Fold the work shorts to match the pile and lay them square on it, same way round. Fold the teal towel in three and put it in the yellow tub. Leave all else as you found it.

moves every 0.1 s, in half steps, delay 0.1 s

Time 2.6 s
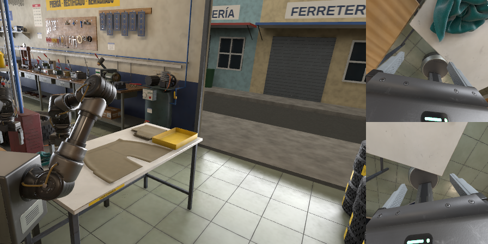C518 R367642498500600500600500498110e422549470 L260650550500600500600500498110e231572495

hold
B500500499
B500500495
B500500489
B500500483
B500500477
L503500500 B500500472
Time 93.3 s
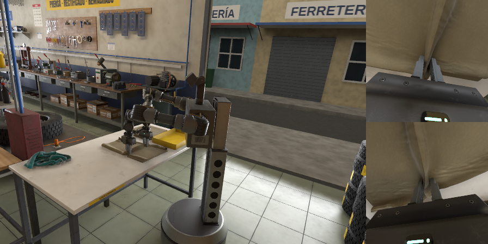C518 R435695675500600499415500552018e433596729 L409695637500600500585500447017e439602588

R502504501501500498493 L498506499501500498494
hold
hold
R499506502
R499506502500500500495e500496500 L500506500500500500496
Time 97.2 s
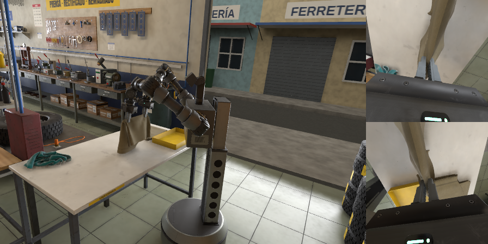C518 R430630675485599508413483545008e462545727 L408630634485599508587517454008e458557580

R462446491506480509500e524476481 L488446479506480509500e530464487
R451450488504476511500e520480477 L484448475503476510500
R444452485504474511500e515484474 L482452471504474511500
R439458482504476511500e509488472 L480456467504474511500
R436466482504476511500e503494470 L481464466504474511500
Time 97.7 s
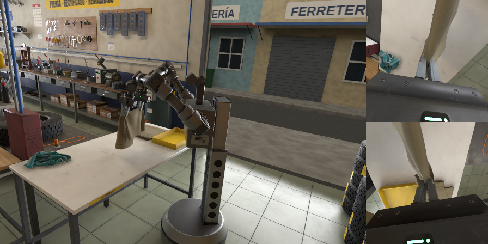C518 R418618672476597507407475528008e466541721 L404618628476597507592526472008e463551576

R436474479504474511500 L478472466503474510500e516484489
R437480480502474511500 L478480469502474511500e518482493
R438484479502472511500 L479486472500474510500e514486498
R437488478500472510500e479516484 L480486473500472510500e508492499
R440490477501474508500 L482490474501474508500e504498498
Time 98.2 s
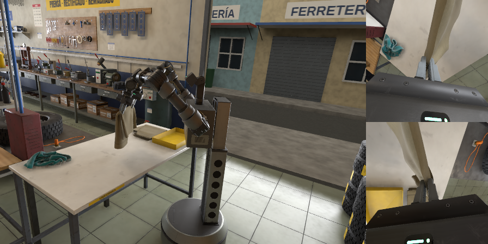C518 R403613667467594503406467507008e464542715 L399613621467594502594533492008e466548575

R442494477501478508500 L482492474501476508500
R454496481501482508500 L486496479501480506500
R468496486500486507500 L491496486501484506500
R483498492 L498498493
R494498498
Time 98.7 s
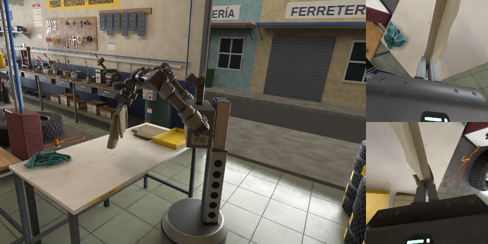C518 R393613663463593498407462495008e461545712 L396613616462593498592538506008e467548574

L500498500
hold
R502500501500498500500
R502500501
hold
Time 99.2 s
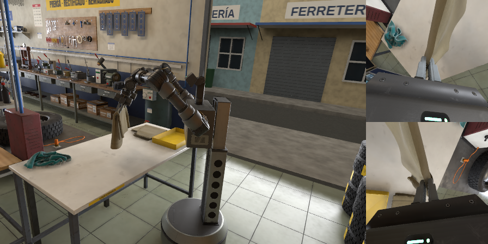C518 R393613663463593497408462494008e461545712 L396612616462593498592538506008e466548574

hold
hold
hold
hold
hold
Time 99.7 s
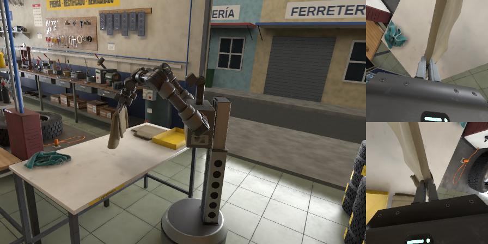C518 R393613663463593497408462494008e461545712 L396613616462593498592538506008e466548574

hold
hold
hold
hold
hold
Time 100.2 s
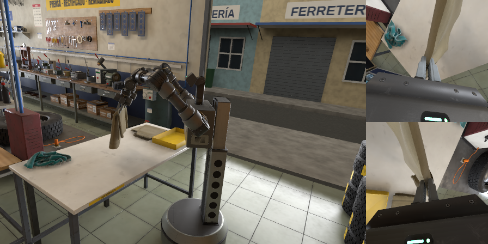C518 R393613663463593497408462494008e461545712 L396613616462593498592538506008e466548574

hold
hold
hold
hold
hold
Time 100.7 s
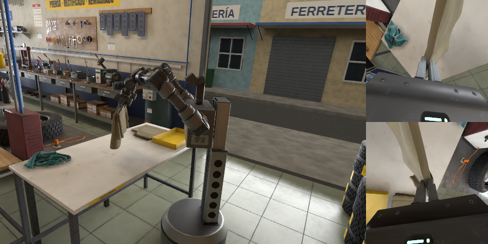C518 R393613663463593497408462494008e461545712 L396612616462593498592538506008e466548574

hold
hold
hold
hold
hold
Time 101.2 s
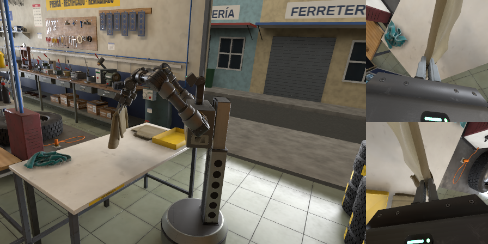C518 R393613663463593497408462494008e461545712 L396612616462593498592538506008e466548574

hold
hold
hold
hold
hold
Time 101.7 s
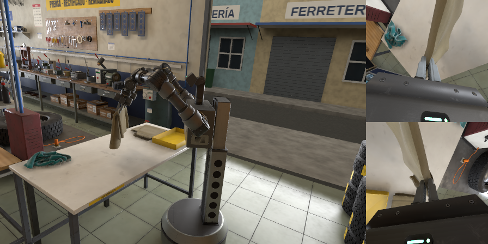C518 R393613663463593497408462494008e461545712 L396612616462593498592538506008e466548574

hold
hold
hold
hold
hold
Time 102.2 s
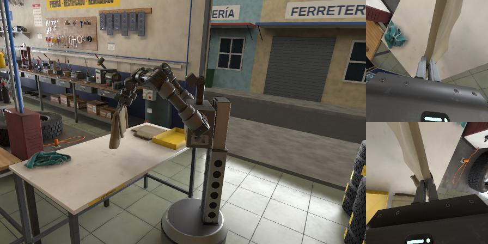C518 R393613663463593497408462494008e461545712 L396612616462593498592538506008e466548574

hold
hold
B498500503
B492500511
B484500522
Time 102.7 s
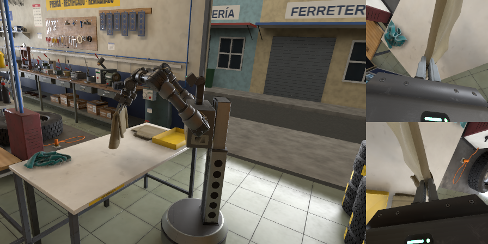C518 R393613661463593497407463493008e461545711 L397613615462593497592538507008e468548574

R505496496 L508496496 B477499533
L509494494 B470499543
R506496495 B463498553
B457498560
B452497567
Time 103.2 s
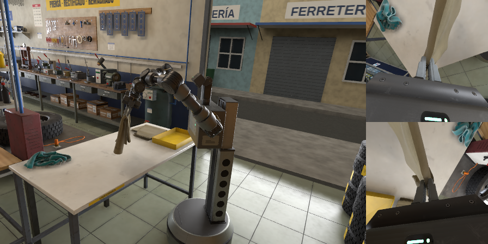C518 R410613638464593491410463478007e468545699 L420613593463593491590538522008e498548564

R504496501 L506496499 B447497573
B444496578
L504498501500498500500 B441495582
R503498500 L504498501 B440495585
B440495583
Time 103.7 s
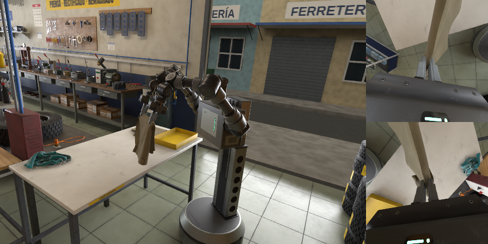C518 R447613606467593481420462454007e486545681 L470613566467593481580538546007e551548559

B439495583
L499496504 B441495581
B443495579
B447496574
B451496566
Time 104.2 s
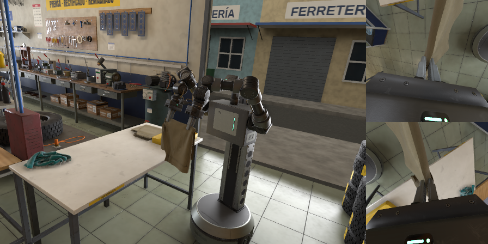C518 R493612585474593473436462433007e509545668 L527612554474593473563538568007e606548571

R496500502 L496500502 B457497559
B462497552
R494500501 B468498543
R496500502 L497500500 B475498533
R496500502 L497500500500500500500 B483499522
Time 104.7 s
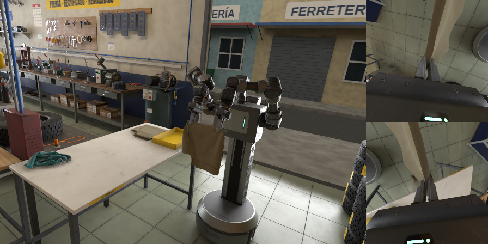C518 R523612580479593468449462423007e524545664 L562612555479593468550538578007e637548586

L493500500 B491499513
R493502500 L493502500 B496499507
B496499509
L498500499 B491499516
B486499523
